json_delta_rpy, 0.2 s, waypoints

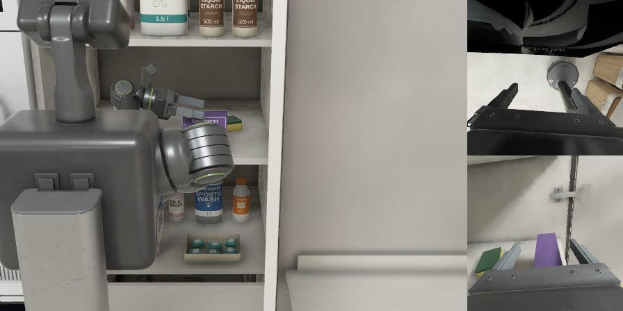R 561 -200 1362, 4 -98 -20, -100 -4 0, 102. L 311 321 1309, 0 0 -100, 0 -100 0, 110. Camera -954 -269 1788, 94 -2 -35, -1 -100 1

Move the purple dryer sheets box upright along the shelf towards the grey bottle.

{"right": {"position": {"x": -3.8, "y": -7.4, "z": -22.8}, "rotation": {"roll": -2.1, "pitch": 0.2, "yaw": 0.0}, "grip": 0.65}, "left": {"position": {"x": -0.6, "y": 0.0, "z": 0.9}, "rotation": {"roll": 0.1, "pitch": -0.1, "yaw": 0.0}}}
